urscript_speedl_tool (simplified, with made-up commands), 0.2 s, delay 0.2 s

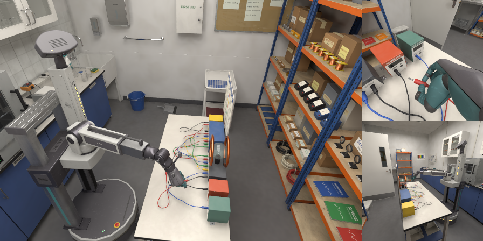R 28 1039 800, 41 84 36, 30 24 -92, 0, tips 19 37 104, 20 58 103, 7 33 70, -8 29 64, -17 31 57. Base. Camera 1152, 0 59 81, 100 -1 0

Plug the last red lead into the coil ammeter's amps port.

speedl(in_tool([0.032, 0.079, 0.155, -0.19, 0.14, 0.63]), a=5)
rq_move(255)
set_thumb([0.000, 0.000, 0.000])
set_index([0.000, 0.000, 0.000])
set_middle([0.000, 0.000, 0.000])
set_ring([0.000, 0.000, 0.000])
set_little([0.000, 0.000, 0.000])
set_base([0.000, 0.000, 0.00])
